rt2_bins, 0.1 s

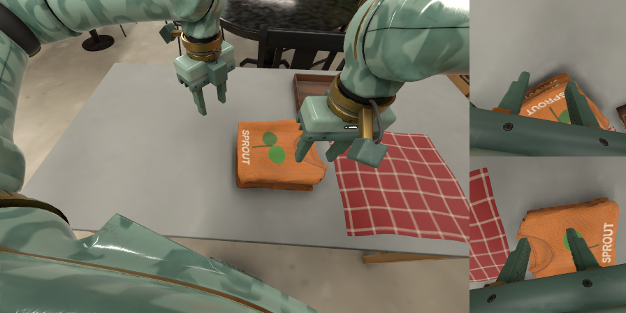R 407 -41 166, 1 1 -100, -41 91 1, 50. L 468 209 156, 1 -1 -100, 91 -40 1, 50. Base. Camera 175 27 456, 49 21 -84, 39 -92 0

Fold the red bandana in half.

0 133 113 130 128 128 128 138 124 130 130 128 127 142 140 128 128 128
